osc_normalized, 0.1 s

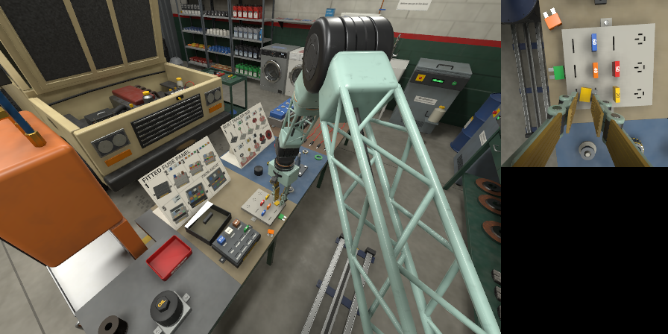R 672 534 50, 0 0 -100, 19 98 0, 30. Camera 47 260 871, 60 44 -67, 59 -80 0

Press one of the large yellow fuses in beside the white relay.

[-0.005, -0.004, 0.019, -0.001, 0.001, 0.056, 0.60]
